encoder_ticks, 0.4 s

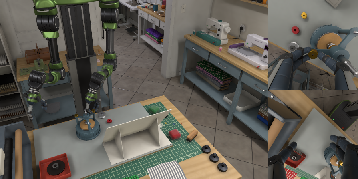R joints 25 0 122 -14 -85 -162, 442 -421 1071, -1 0 -100, -68 73 1, 90, tips 0 -54 146, 12 53 146, -12 53 147. L joints -33 10 98 20 -73 149, 479 -81 1000, -1 1 -100, 43 -90 -1, 15, tips 0 18 144, 12 -14 146, -12 -14 145. Torso joints 779. Base. Camera 1696 -336 1971, -76 35 -55, 42 91 0
2335,2045,3440,1889,1084,210,90,0,-54,146,12,53,146,-12,53,147,1672,2159,3160,2278,1212,3739,15,0,18,144,12,-14,146,-12,-14,145,779,0,0,2048

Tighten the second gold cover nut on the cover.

2336,2045,3440,1889,1084,210,90,0,-54,146,12,52,146,-12,53,147,1715,2257,3026,2512,883,3157,0,0,4,139,12,-3,141,-12,-5,143,779,0,0,2048
